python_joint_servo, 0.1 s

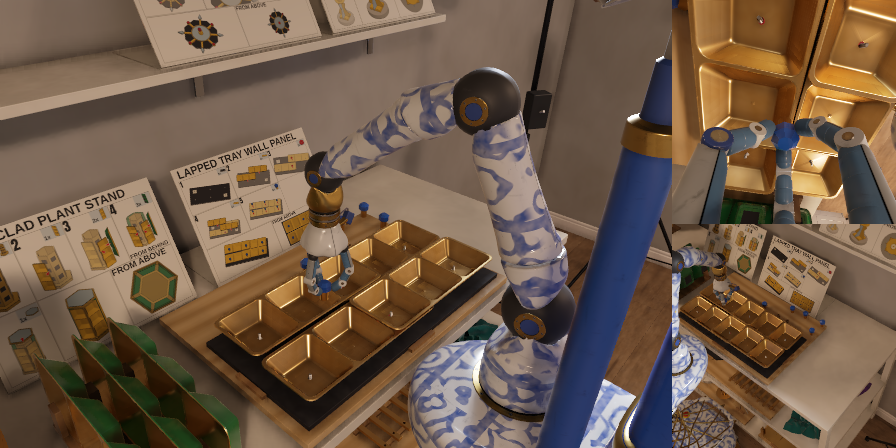R joints -13 17 -2 113 1 50 -151, 460 81 142, 1 0 -100, -95 31 -1, 24, tips 0 -19 146, 18 11 146, -17 10 146. Torso joints 519. Base. Camera -183 722 810, 60 -63 -50, -72 -69 1
arm.servo_j([-0.226, 0.294, -0.031, 1.965, 0.013, 0.872, -2.642])
arm.gripper.move(0.024)
arm.move_thumb(0.000, -0.019, 0.146)
arm.move_index(0.018, 0.011, 0.146)
arm.move_middle(-0.017, 0.010, 0.146)
torso.move(0.519)
base.move(0.000, 0.000, 0.000)

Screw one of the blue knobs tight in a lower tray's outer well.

arm.servo_j([-0.262, 0.251, 0.074, 2.030, -0.024, 0.863, -2.854])
arm.gripper.move(0.009)
arm.move_thumb(0.000, -0.006, 0.140)
arm.move_index(0.002, 0.001, 0.137)
arm.move_middle(-0.002, 0.001, 0.138)
